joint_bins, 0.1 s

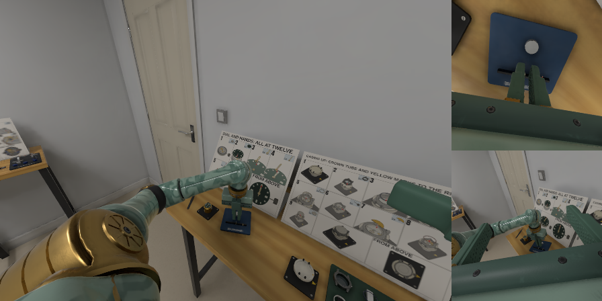R joints 83 32 -42 142 -134 64 26, 334 30 1331, 31 95 -7, 95 -31 -1, 110. L joints 35 56 -27 107 110 -130 116, 432 377 915, 0 -1 -100, 64 -77 0, 8. Torso joints 339. Base. Camera 124 71 1408, 57 70 -43, 77 -64 0

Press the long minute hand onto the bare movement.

128 128 128 128 128 128 128 255 126 128 129 128 126 129 127 21 128 128 128 128
